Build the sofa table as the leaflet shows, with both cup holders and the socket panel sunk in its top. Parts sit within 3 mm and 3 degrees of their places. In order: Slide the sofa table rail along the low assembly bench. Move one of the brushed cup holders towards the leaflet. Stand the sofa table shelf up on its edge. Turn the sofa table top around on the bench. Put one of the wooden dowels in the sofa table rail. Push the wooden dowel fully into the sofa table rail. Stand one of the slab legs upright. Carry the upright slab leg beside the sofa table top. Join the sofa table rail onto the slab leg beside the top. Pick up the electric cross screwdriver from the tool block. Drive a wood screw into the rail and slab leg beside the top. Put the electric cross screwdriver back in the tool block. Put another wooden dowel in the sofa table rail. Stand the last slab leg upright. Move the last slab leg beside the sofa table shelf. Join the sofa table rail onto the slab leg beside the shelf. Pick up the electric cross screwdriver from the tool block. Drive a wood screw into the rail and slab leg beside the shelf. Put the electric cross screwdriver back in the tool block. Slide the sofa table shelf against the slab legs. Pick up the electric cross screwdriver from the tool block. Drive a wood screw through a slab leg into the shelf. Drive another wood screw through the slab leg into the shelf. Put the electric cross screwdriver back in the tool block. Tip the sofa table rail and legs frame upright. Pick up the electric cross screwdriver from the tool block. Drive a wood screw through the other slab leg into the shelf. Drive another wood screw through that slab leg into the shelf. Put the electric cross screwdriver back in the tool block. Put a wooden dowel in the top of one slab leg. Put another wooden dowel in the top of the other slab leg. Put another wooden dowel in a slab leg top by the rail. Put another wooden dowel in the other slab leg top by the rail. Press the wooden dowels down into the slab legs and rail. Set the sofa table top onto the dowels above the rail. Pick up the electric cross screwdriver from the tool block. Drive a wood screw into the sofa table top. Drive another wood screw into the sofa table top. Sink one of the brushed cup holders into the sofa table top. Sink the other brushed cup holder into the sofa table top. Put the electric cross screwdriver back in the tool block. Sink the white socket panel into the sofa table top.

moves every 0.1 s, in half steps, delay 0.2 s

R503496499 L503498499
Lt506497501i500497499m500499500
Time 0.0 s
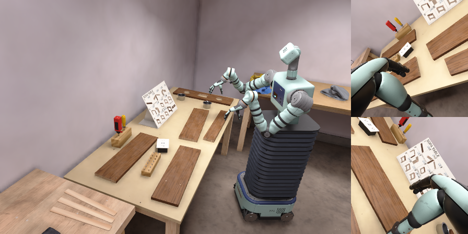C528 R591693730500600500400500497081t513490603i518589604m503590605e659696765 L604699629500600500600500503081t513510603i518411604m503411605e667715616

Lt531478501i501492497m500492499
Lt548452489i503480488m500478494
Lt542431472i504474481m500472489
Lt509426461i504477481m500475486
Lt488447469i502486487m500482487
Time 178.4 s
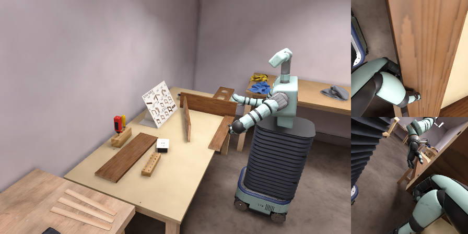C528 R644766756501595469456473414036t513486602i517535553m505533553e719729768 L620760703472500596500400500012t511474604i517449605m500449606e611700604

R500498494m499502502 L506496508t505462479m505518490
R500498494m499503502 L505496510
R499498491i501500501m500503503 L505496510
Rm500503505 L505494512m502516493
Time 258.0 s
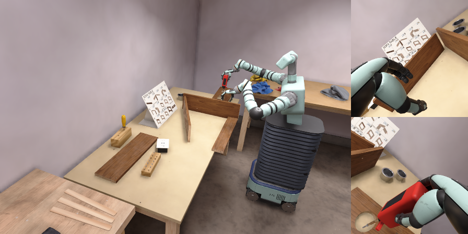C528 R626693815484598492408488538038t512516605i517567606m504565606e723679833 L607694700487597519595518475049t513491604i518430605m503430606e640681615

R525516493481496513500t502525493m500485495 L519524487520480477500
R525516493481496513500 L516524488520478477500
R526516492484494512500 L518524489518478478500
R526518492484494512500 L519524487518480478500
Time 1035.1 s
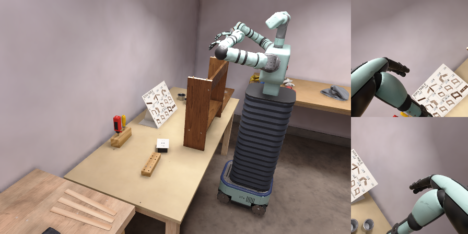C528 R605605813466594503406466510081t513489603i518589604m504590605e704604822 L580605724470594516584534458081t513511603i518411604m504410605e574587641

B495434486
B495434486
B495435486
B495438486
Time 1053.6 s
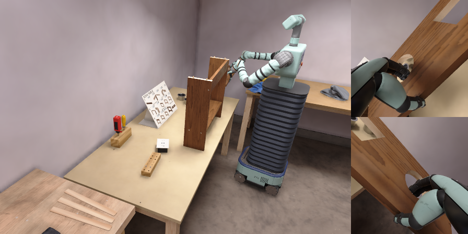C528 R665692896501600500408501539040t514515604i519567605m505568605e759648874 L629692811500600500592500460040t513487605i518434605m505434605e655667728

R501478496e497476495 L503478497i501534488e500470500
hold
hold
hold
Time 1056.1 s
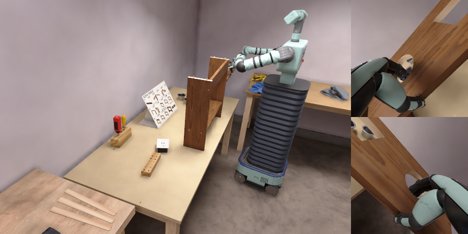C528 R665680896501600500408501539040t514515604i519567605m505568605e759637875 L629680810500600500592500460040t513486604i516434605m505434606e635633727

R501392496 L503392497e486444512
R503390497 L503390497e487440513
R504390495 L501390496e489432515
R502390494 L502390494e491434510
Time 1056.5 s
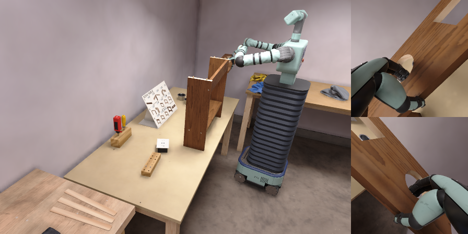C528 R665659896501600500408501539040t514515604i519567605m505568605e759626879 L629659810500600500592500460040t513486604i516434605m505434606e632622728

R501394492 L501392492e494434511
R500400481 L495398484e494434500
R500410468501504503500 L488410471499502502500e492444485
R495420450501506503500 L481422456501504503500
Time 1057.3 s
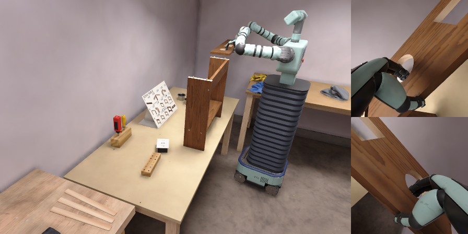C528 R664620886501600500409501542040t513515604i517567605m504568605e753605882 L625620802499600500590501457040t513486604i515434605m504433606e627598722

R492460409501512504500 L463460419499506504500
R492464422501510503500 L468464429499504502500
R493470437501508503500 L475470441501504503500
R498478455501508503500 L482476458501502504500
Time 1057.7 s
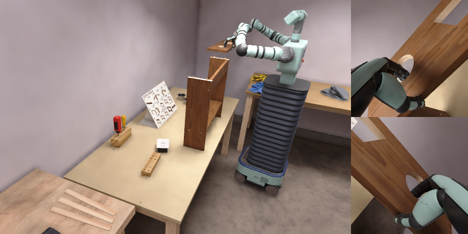C528 R661611865499600500412499548040t513514604i512567605m502567605e746597881 L616611785498600501587502451040t513486604i515434605m503433606e625597705

R500484473 L490482474499502502500
R502488488501504503500 L496488486499500502500
Rt507547476i504466489
hold
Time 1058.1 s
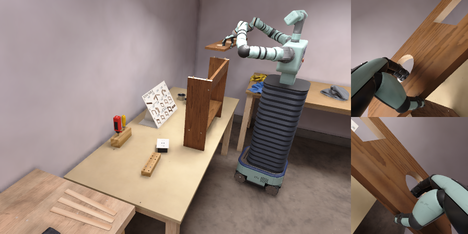C528 R660607854498600501414498551040t513514604i513567605m503567605e740591879 L611607775498600501585502447040t513486604i515434605m503434606e626597696

R504496501
hold
B499503501
B499510502
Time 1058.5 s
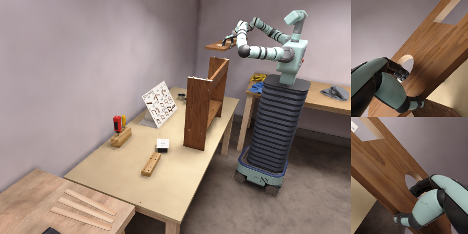C528 R660607854498600500414498552040t514514604i516567605m504567605e740591879 L611607775497600501585503447040t512486604i515434605m503434606e626596695

Rt505547476 B498519503
B497528505
B497536507
B497543508
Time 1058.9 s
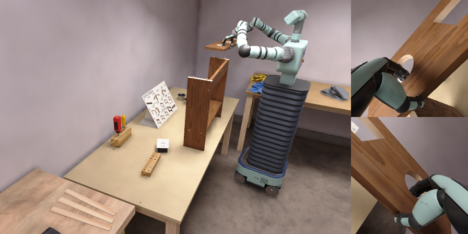C528 R658607851498600500414498551040t514514604i516567605m504567605e737591874 L610606772497600500585503447040t512486604i515434605m503433606e625596690

Lt506452476 B496549509
B494555511
R506494500501502503500 L505492497 B494560511
B494563512
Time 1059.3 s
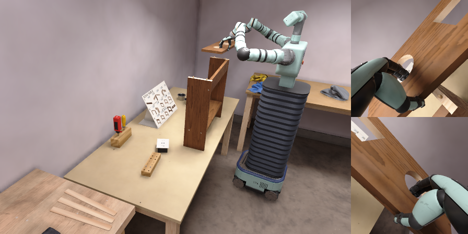C528 R646607830498600500413498549040t514514604i516567605m504567605e725590857 L600607750498600501586503450040t512486604i515434605m503433606e618597670

B494565513
B493568513
B493568513
B494567513
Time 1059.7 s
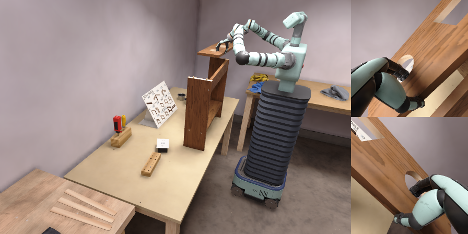C528 R632607802498600500411498546040t514514604i516567605m504567605e710591832 L589606720497600501588503453040t512486604i515434605m503433606e609596641

B494565512
Rt504547476 B494562511
B495557511
B495552510
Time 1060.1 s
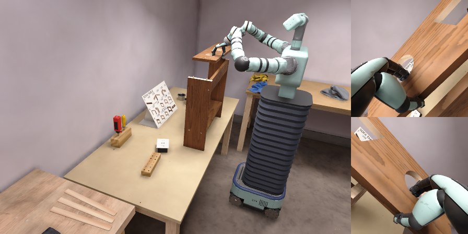C528 R617607769498600500410498543040t514514604i516567605m504567605e694591803 L577607686498600501590503457040t512486604i515434605m503433606e601596609

B495546509
B496540508
B497532506
B498524504
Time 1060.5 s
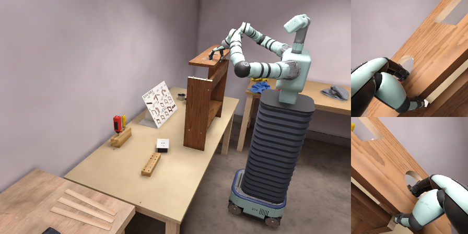C528 R606607744498600500408498540040t513514604i516567605m504567605e683591780 L569607659498600501591503460040t512486604i515434605m503433606e595596583

B499516503
B500507501
hold
hold
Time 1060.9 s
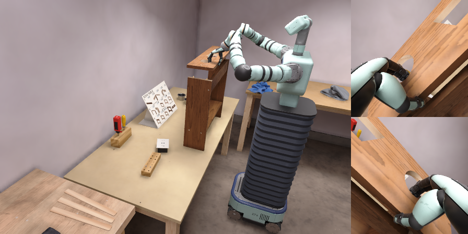C528 R601607731498600501408498539040t513514604i516567605m504567605e677591769 L565607646497600501592503461040t512486604i515434605m503433606e593596571

hold
hold
hold
hold
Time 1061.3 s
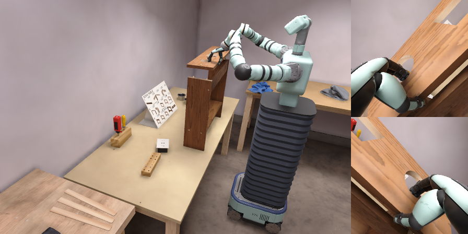C528 R601607733498600500408498539040t513514604i516567605m504567605e677591769 L566606648497600500592503461040t512486604i515434605m503433606e593596570

hold
hold
hold
R504500501 L506500502500500500500
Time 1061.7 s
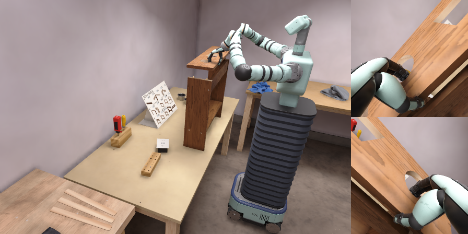C528 R601607732498600500408498539040t513514604i516567605m504567605e677591769 L565606646497600501592503461040t512486604i515434605m503433606e593596570

R503508497 L505508497
R502518494 L502518492501498503500
R500528494501498503500 L503528490503498505500
R500530494503498505500t504547476m500479492 L502532492
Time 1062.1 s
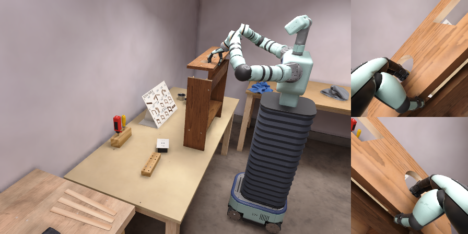C528 R601609732498600500408498539040t513514604i516567605m504567605e677591769 L566608647498600500592502460040t512486604i515434605m503433606e593597570

R502530494 L502530492501498503500
R501522496 L504522495501498503500
R503512499 L503512497
hold
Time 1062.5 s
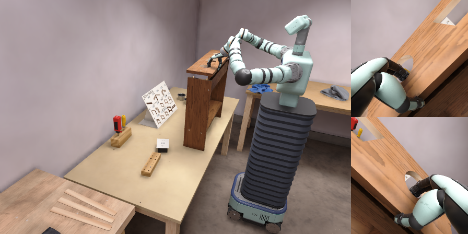C528 R600616731496600501408497538040t513514604i516567605m504567605e677596770 L565616646497600501592504461040t512486604i515434605m503433606e593603567

L505496497
L505494497
hold
hold
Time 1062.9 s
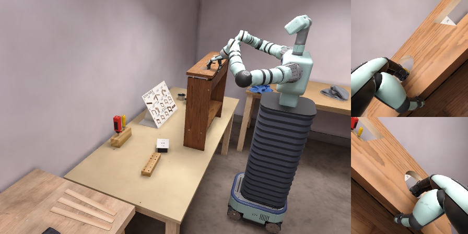C528 R600619731496600501408497538040t513514604i516567605m504567605e677598770 L565618646497600502592504461040t512486604i515434605m503433606e594604567

R503498497 L503498497501498504500
R503502497503500503500 L503502497
R503504497503498505500 L504504495
R503504497 L504502495501500503500t506452477
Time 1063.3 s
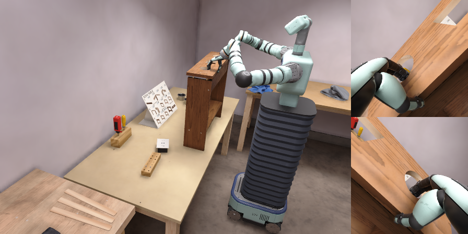C528 R600619731496600501408496538040t513514604i516567605m504567605e677598770 L565619645496600502592505462040t512486604i515434605m503433606e594604567

R505498497501500503500 L503498497
hold
hold
hold
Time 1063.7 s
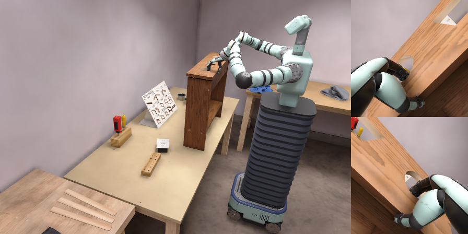C528 R600621731495600501408495538040t513514604i516567605m504567605e677599770 L565621645495600502592505462040t512486604i515434605m503433606e594606566

R504494499
L504494499
R504496499
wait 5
R506492500
L505492497
hold
hold
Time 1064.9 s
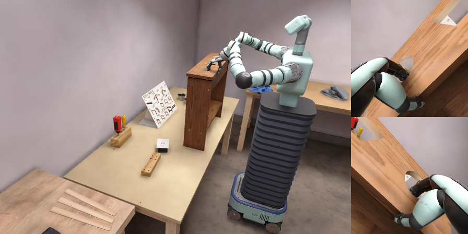C528 R600621731495600501408495538040t513514604i516567605m504567605e677599770 L565621645495600502592505462040t511486604i515434605m503433606e594606566

hold
R502496501 L501496498e499512504
R502498501 L501498498
R503498499 L501500496
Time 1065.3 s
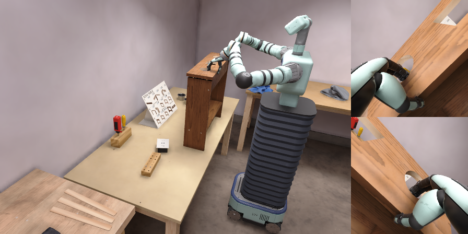C528 R600621731495600501408495538040t513514604i516567605m504567605e677599770 L566620645495600502592505462040t512486604i515434605m503433606e594606566

R504498499 L503500497
R504500499 L503500497
R504500499 L503500497
R504500499 L503500497
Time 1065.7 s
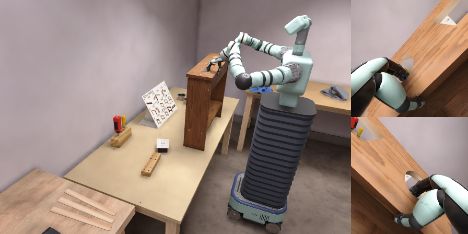C528 R600622731495600501408495538040t513514604i516567605m504567605e677600770 L565622645495600502592505462040t512486604i515434605m503433606e594607566

R504500499 L503500499
R504502501 L504500499
R504504501 L504502499
hold
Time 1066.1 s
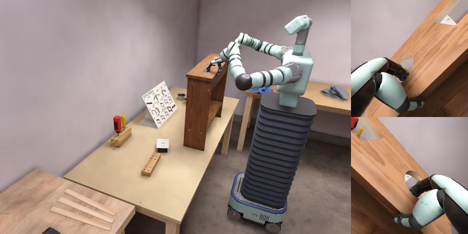C528 R600623730495600501408495538040t513514604i516567605m504567605e677601770 L565623645495600502592505462040t511486604i515434605m503433606e594608566

hold
R504500501 L503498499t505453477i502535487m500520492
R504498501 L503496499
R504496501 L504494499
L504492499i500534488
L504492499501500503500
hold
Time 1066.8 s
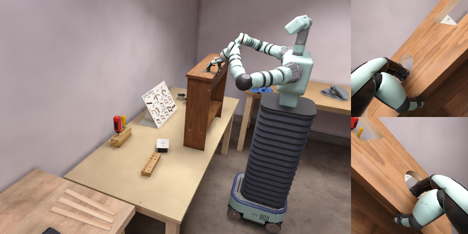C528 R600623730495600501408495538040t513514604i516567605m504567605e677601770 L565623645495600502592505462040t511486604i517434605m502433605e594608566

Li496532489
hold
R506498502t501538485i501472492m499484494 L506496502t503461486i497524494m500516495
Rt500514498i501491499m499494499 Lt500486498i499509499m500506499
Rt500499500i499500500m500501500 Lt500501500i501500500m500499500
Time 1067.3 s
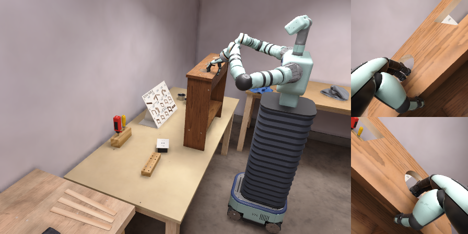C528 R600623730495600501408495538040t513514604i516567605m504567605e677601770 L565623645495600502593506462040t512486604i521434606m503433605e594608566

Rt500499500i499501500m500501500 Lt500501500i501499500m500499500
Rt500499500i499502500m500502500 Lt500501500i501498500m500498500
Rt500499500i500502500m500502500 Lt500501500i501498500m500498500
Rt500495499i500505500m500505500 Lt500505499i500496500m500495500
Rt500489499i501511499m500511499 Lt501510499i498490499m500490499
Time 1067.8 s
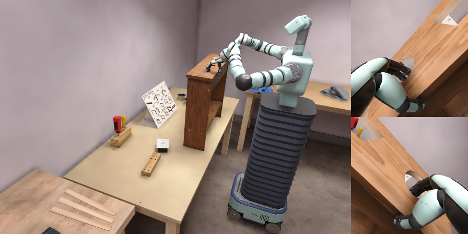C528 R600623731494600502408494538046t513511604i516569605m504570606e678601770 L565623645494600503592506462046t512489604i521431606m503431606e594608566

Rt500491500i501510500m499511499 Lt501509500i497487499m500490500
Ri501504500m499505500 Lt501505501i497494500m500495500
Rt500499500i501498500m499499500 Lt500501500i498501500m500501500
Rt500501500i501496500m500496500 Lt500499500i499505500m500503500
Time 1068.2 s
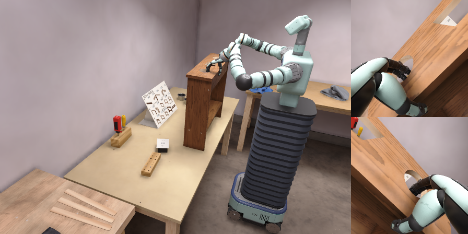C528 R600623731494600502408494538064t513503604i517579605m504580605e678601770 L565623645494600503592507462063t512497604i520421605m503422605e594609566

Ri500497500m500495500 Li500504500m500503500
Ri500498500 L503496499t500499500
Li500501500
R503496499 L503494499
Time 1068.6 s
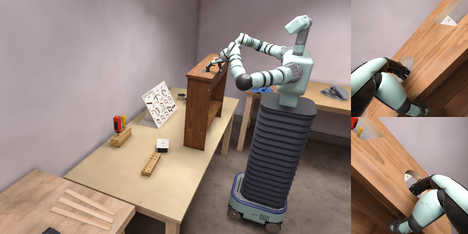C528 R600623731494600502408494538062t513502604i518577605m503578605e678601770 L565623645494600503592507462062t512498604i518423605m503423605e594609566

R503486499 L503486499
R503474499 L503476499
R503462499 L503462499
R503452499e492480493 L503452499
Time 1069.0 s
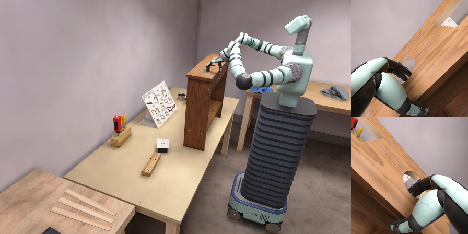C528 R600621731494600502408494538061t513503604i518576605m503576605e677600770 L565621645494600503592507462061t513497604i518424605m503424605e594608566

R503456499 L503456499
R503470499 L503468499
R502484501 L503482499
hold
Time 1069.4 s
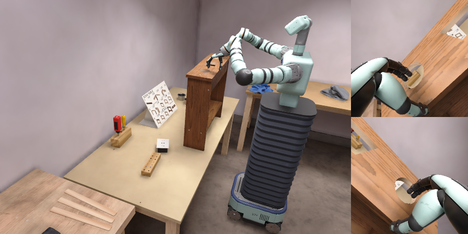C528 R600613731494600502408494538061t513503604i518576605m503576605e676596769 L565612645494600503592506462061t513497604i518424605m503424605e594602567

R503496499
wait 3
R503498499
hold
hold
R502498501
Lt514492501i500493499m500497500
Lt538472495i501480495m500488500
Lt546451481i503466485m500467495
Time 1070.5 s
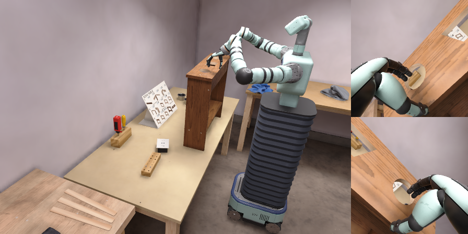C528 R600612731494600502408494538061t513503604i518576605m503576605e676595769 L565611645494600503592507462061t513497604i518424605m503424605e594600567

Lt531437466i503469483m501459487
Lt499440462i503476482m501467485
Lt486461475i502487488
Lt487483489i501497497m500491492
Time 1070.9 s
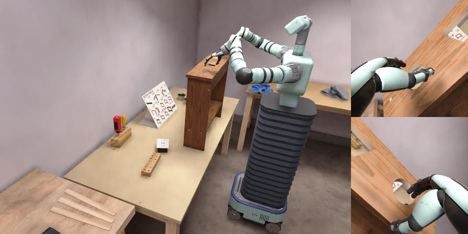C528 R600612731494600502408494538061t513503604i518576605m503576605e676595769 L565611645494600503592507462048t563453588i520392593m503393602e594600567

Lt493496499i500517512m500503502
Lt498508508i497560514m500542516
Lt495518516i495579485m500582499
Lt485525518i496561458m501579464
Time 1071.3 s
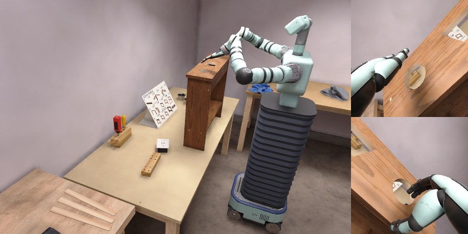C528 R600612731494600502408494538061t513503604i518576605m503576605e676595769 L565611645494600503592507462022t550415564i522385587m504375590e594600567

Lt482522514i498525458m502547452
Lt486512507
Lt493506501m500502488
Lt498503501i500500498m500500494
